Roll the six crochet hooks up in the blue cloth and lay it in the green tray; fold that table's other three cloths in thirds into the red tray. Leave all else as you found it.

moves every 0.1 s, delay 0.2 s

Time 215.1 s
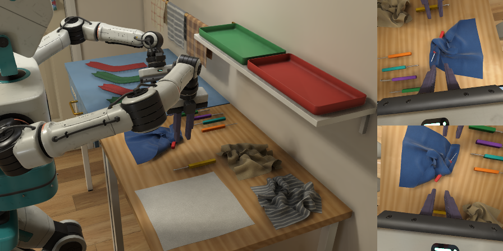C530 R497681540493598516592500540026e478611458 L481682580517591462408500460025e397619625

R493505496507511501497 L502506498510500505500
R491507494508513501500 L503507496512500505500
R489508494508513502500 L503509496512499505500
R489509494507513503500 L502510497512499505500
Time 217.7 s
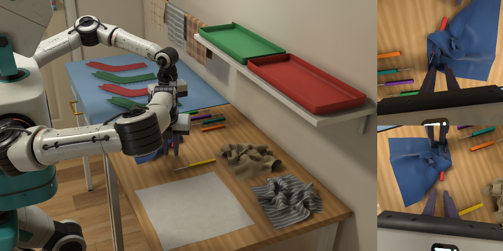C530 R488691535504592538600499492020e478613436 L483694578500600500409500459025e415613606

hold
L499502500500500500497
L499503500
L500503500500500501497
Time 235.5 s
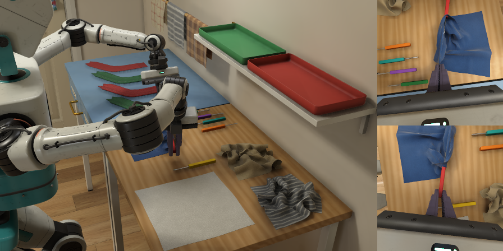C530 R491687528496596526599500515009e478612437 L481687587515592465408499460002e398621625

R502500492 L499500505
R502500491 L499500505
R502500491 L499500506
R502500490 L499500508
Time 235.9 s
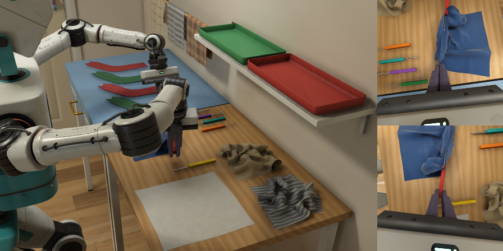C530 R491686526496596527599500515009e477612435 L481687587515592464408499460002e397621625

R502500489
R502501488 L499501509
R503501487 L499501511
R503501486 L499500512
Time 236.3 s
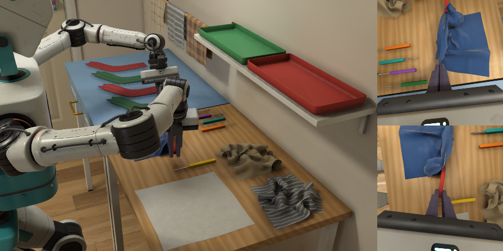C530 R491686524496596528599499515009e477613432 L481687586515592463408499461002e397621625

R503501486 L499500513
R503501485 L499501514
R502501485
R501498495 L500498504
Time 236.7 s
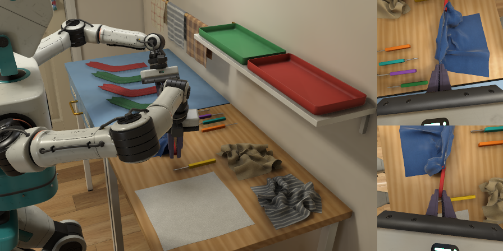C530 R492686520496596526599500515009e476613430 L481687589515592464408499460000e397621625

L500499501
R500500500
hold
R500500500 L500500500
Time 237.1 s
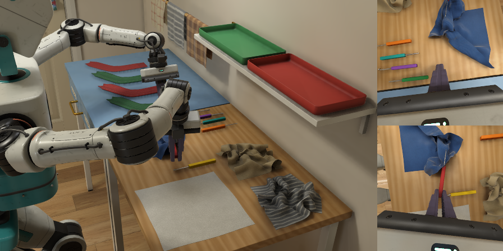C530 R492686519496597525599500515009e476613429 L481687590515593465408500460000e396621625

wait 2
L503498494503500501509
L506497487506500503514
L509496481508500503500
L511495478508500503517
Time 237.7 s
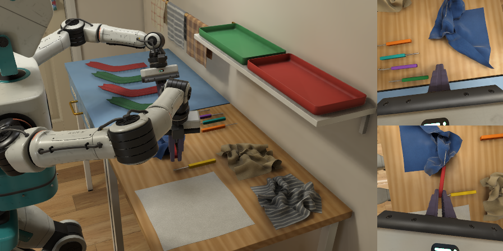C530 R492685519497597525599500515009e476613429 L482686589514594468408500460000e400619623

L512494476508500503500
L513494476507500503507
L511495477507500503500
L510497479507500502500
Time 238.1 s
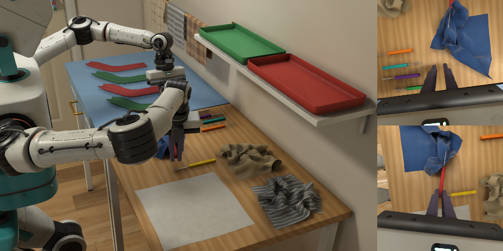C530 R492686519497597525599500515009e476613429 L487684579509597479408500460028e410615612

L508501483507500502500
L507505486506500502500
L506508488506500502500
L505510489506500502500
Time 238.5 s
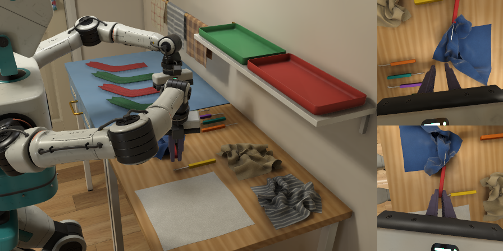C530 R492686519497597525599500515009e476613429 L491683570504599490408500460028e418613602

L504511490505500502500
L503510492505500502500
L502509496
L502509498501500500500
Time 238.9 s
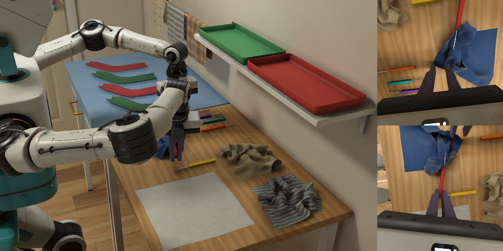C530 R492686519497597525599500515009e476613429 L493688566501600498409500460028e423614593

L501509499
L500509499
L500507500
L500505500
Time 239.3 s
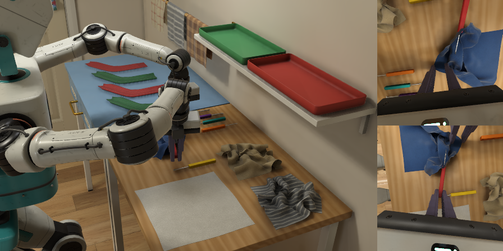C530 R492686519496597526599500515009e476613429 L494692565500600500408500460028e424616592

L500503500
hold
hold
hold
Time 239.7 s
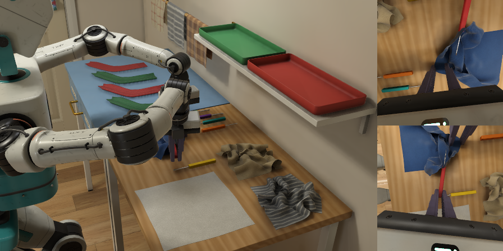C530 R492686519496597526599500515009e476613429 L494694565500600500408500460028e424617593

hold
L500502500
hold
L500502500
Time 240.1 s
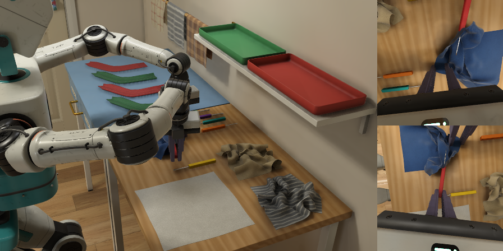C530 R492686519496597526599500515009e476613429 L494694565500600500408500460028e424617593

L500503500
hold
L500503500500500500496
hold
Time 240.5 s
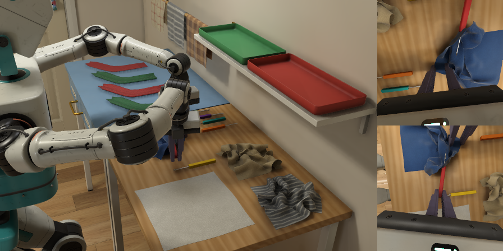C530 R492685519497597526599500515009e476613429 L494694565500600500409500460028e424617593

hold
hold
hold
hold
L500504500500500500496
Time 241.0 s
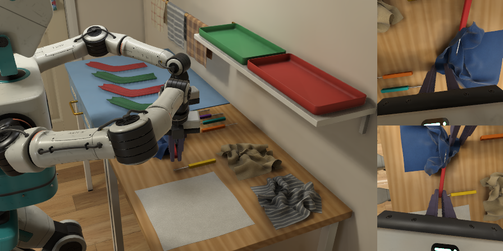C530 R492685519497597526599500515009e476613429 L494694565500600500409500460024e425617593

hold
hold
L501503501
L501503501500500500497
hold
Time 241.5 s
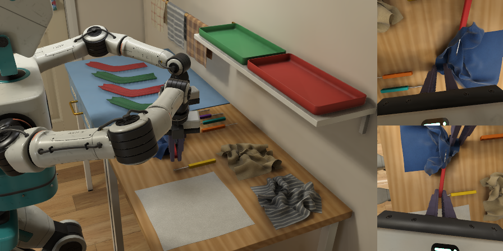C530 R492685519497597526599500515009e476613429 L494694565500600500409500460020e425618593

L500503500501500499497
L500504500
L500504500500500500500
hold
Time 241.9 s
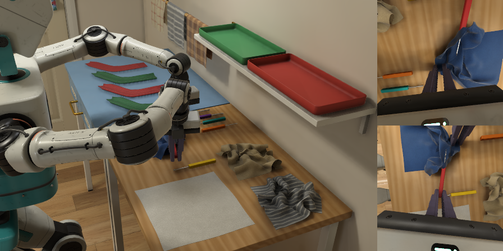C530 R492685519497597526599500515009e476613429 L494694565500600500409500459014e424617593

L500503500500500500497
L500503500500500500508
hold
L501504500
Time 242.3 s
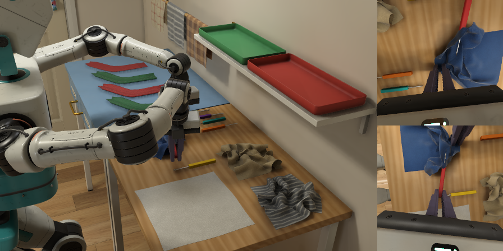C530 R492685519497597526599500515009e476613429 L494694565500600500409500459012e425618593

L501504500500500500497
hold
hold
hold
hold
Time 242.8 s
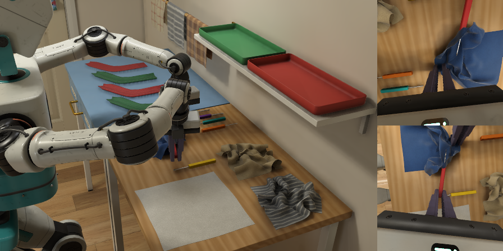C530 R492685519497597526599500515009e476613429 L494694564499600500409499459007e425618592

hold
L500503501500500499495
hold
hold
hold
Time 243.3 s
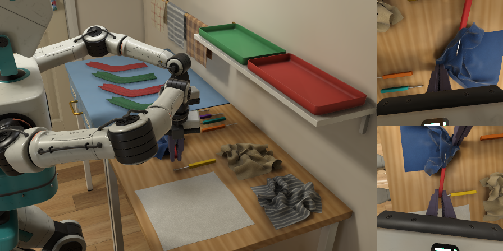C530 R492685519497597526599500515009e476613429 L494694565500600500409500459002e424617593

L500504500
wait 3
L500500501
L499499501
L499498502
L499497502
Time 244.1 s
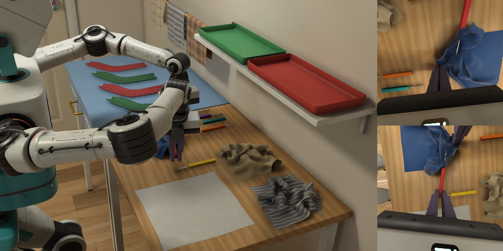C530 R492686519496597526599500515009e476613429 L493694565500600500409500459002e424617593

L499496502
L498495501
L498494501
L498495502
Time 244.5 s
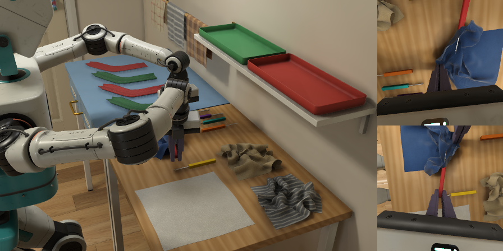C530 R492685519496597526599500515009e476613429 L493692566500600500409500459002e423616594

L498495502
L499495502
L499495502
L498495503
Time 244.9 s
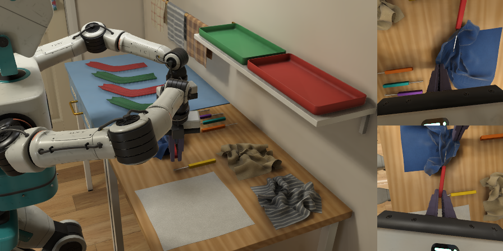C530 R492685519497597526599500515009e476613429 L492690566500600500409500459002e423615595

L498495503
L498497503
L498498503
L498498504499501500500
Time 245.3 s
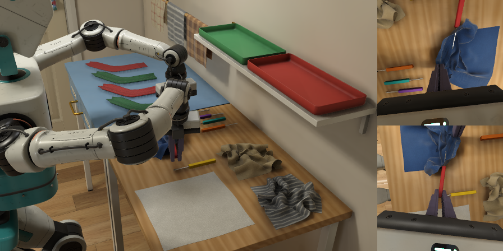C530 R492685519496597526599500515009e476613429 L491688568500600500409500459002e422614596

L497498504
L497499505498500499500
L498499505
L498499505
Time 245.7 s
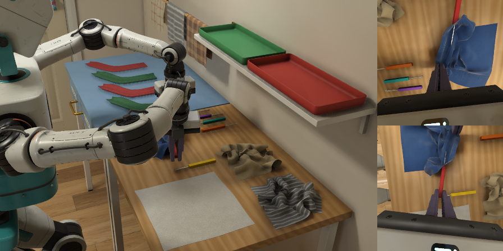C530 R492685519496597526599500515009e476613429 L490687569501600498408500460002e420613599

L498499506500500500500
L498499507
L497499507500500500500
L497499507500499500500
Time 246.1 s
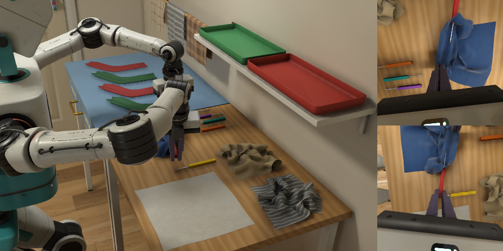C530 R492685519497596526599500515009e476613429 L489686571502600496408500460002e418613601

L498499508500499500500
L498499509500500500500
L498499509500500500500
L498499510
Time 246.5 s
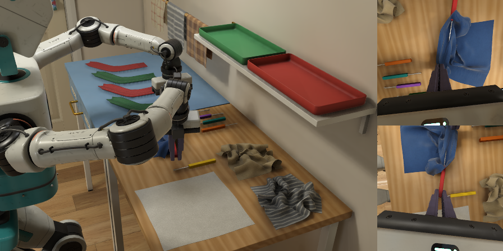C530 R492685520497596527599499515009e476613429 L488686572502600494408499460002e417613604

L497499507500500500500
L497500508
L498499507500500499500
L498499508
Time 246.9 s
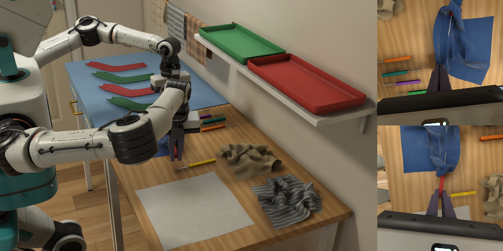C530 R492685519496596526599500515009e476613429 L487685575502600493408499460002e415613606

L498499507500500500500
L498499507500500500500
L497499508500499500500
L497499508500499500500
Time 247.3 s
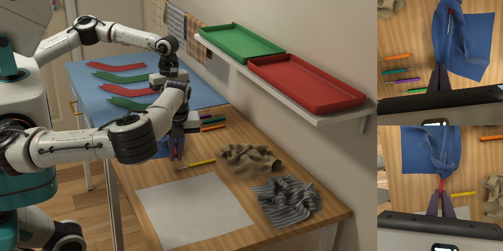C530 R492685519496596526599500515009e476613429 L486685577503600491408500461002e413613608

L498500509500500500500
L498500508500500500500
L497499508500500500500
L497499509500500499500
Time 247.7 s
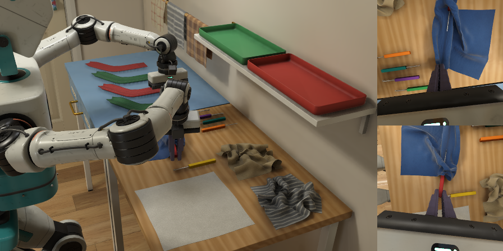C530 R492685520496596527599500515009e476613429 L485684578504599489408499460002e411613611

L497500510
L497500510501499500500
hold
L499501508
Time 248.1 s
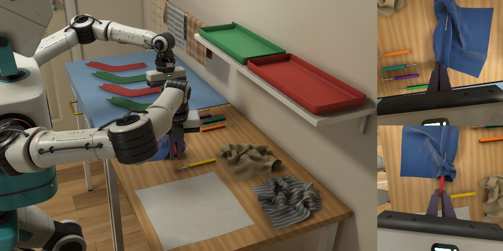C530 R492685520496596527599499515009e476613429 L484684580506599486408500460002e409614613

L500501508502500501500
hold
hold
L499501507
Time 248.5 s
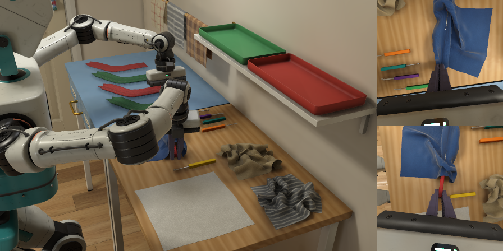C530 R492685520496596527599499515009e476613429 L484683580505599485408499461002e409614613

hold
hold
hold
hold
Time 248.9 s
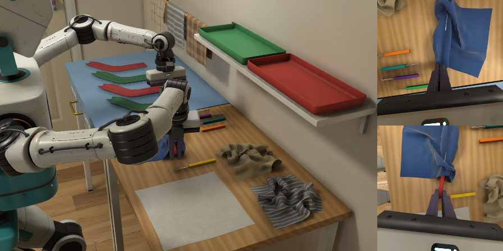C530 R492685520496596527599499515009e476613429 L484683580505599485408499461002e409614613

R501501494497500502500
R501501493497500506500
R501501492497500508500
R501502492497500509500
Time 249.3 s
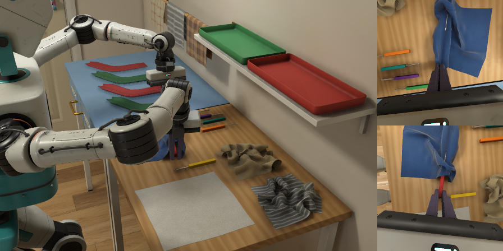C530 R492685520492596527599504515009e477614430 L484683580505599485408499461002e409614613

R501501492496500509500
R502501491496500509500
R502501490496500509500
R501502490496500510500
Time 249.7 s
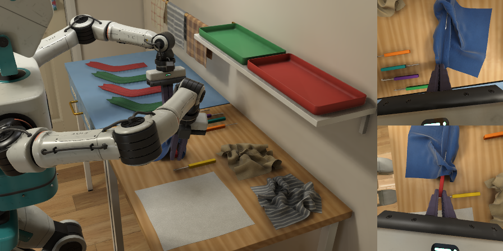C530 R492685519479595525597517515009e478616433 L484683579505599485408499461002e409614613

R501502490496500510500
R502502489496500509500
R502501489496500509500
R502501489496500509500
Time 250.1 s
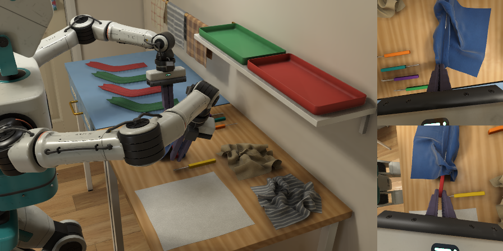C530 R492685518466591523594532514009e479619436 L484683579505599484408499461002e409614613

R502501490496499507500
R501502491496499504500
hold
R502501493
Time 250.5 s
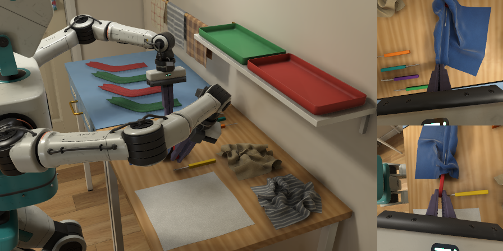C530 R492685517456587521590542513009e480621440 L484684579505599485408499461002e409614613

hold
hold
hold
hold
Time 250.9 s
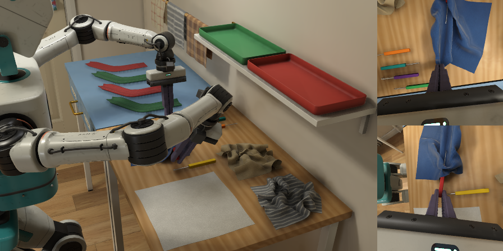C530 R492685517456588520590542513009e480621440 L484684580505599486408499461002e409614613

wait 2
R501501495499500498500
R501500494500499495500
R502500492500499493500
R502501491500500493500
R502501490499500493500
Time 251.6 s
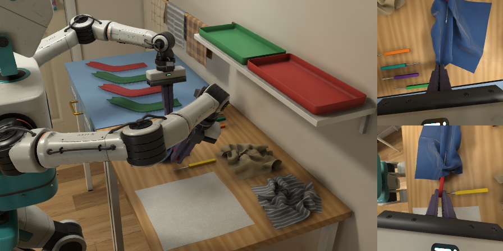C530 R492685516462590522592536514009e480620437 L484683580505599486408499461002e409614613

R502501489499500494500
R502501489499500494500
R503501488499499494500
R503500487498499495500
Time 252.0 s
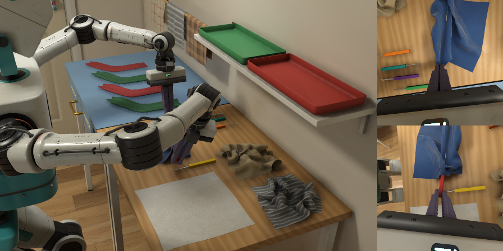C530 R493685514471593524595527514009e478619431 L484683579505599485408499461002e409614613

R503501487498500495500
R502501488498500495500e495493490
R502501488498500495500
R503501487498500495500
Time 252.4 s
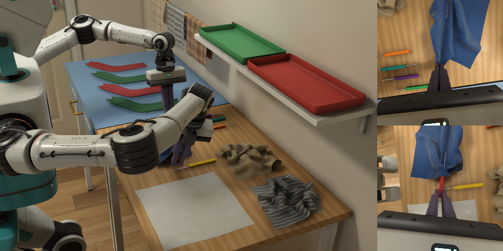C530 R493685512478594525597519515009e476617427 L484683579505599485408499461002e409614613

R502500491500499494500
R501499494501499494500
R501500495501500494500
R501500494501500494500
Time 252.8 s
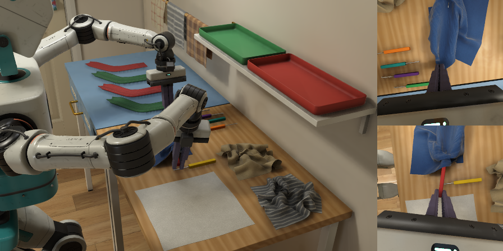C530 R494685508486596525598510515009e474616422 L484684582505599487408499460002e409614613

R501500495501500493500
R501500496500500494500
R500500498500500497500
R500500498500500499500
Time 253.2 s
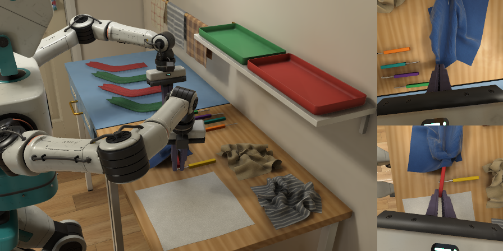C530 R494685506495596526599500515009e472615417 L484684581505599487408499460002e409614613

hold
hold
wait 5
L499500503
R501499497 L499501504
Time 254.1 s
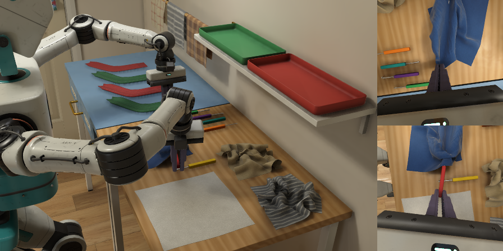C530 R494685506496596527599499515009e472616417 L484684581505599487408499460002e409614613

R501499496 L499501506
R501499495 L499501507
R500499495 L498501509
R500499494 L498501510
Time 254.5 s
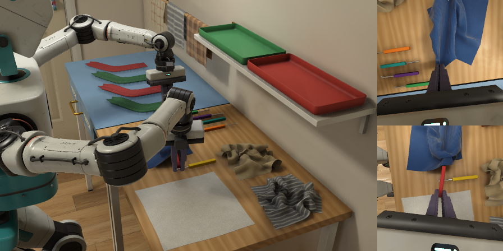C530 R495685505496596527599499515009e472616416 L484684582505599487408499461002e409614614

R501500493 L498501510
R501499495 L499500505
R500498496 L499500505
R500498497 L499500506
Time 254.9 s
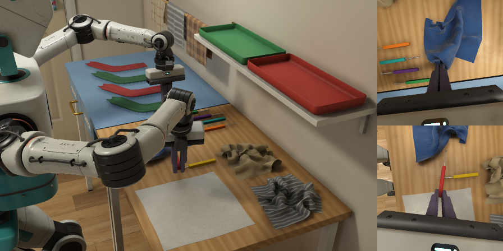C530 R495685502496596526599500515009e471616414 L483684586505599488408499460002e407614615

R500499497 L499501506
R501499496 L499501505
R501499496 L498501505
R500499496 L498500505
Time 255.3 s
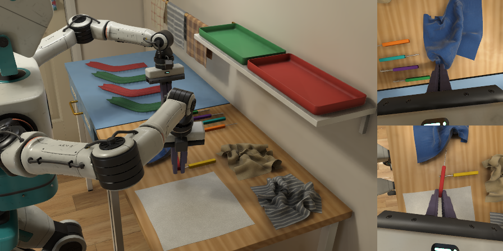C530 R495684501496596526599500515009e470616413 L482684588505599487408499460002e406615616

R500499497 L499500505
R500500497501500500500 L500500505
R500500498 L500501503
hold
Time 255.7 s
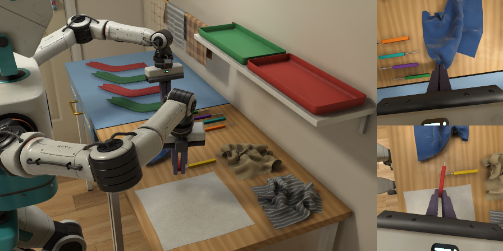C530 R495684499496596527599499515009e469617411 L482684591505599487408499460002e406615617

hold
hold
R496500500499507500500
R491501500499514501500
R488501500499516500500
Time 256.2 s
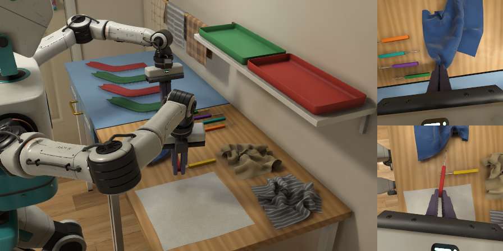C530 R495684499497596527599500511009e469616411 L482685591505599488408499460002e405615617

R486500500499516500500e496492498
R484500500498515501500
R482501500498515501500
R482501500499516501500
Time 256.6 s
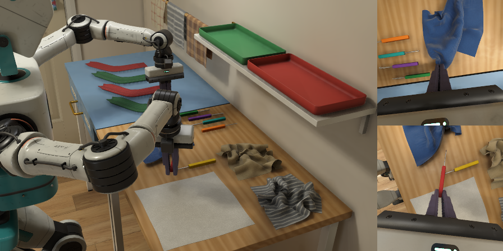C530 R488684499503597525599500487009e467614410 L482685591505599487408499460002e405615617

R481501501499516501500
R482501501499515501500
R482502500499515501500
R482504500499515501500
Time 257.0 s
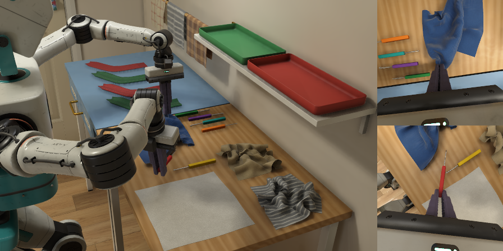C530 R480684499508597521593500463009e467612410 L482685591505599487408499460002e405615617

R483506500499514501500
R483508501499513501500
R483510501499513501500
R485510500499514501500e503492512
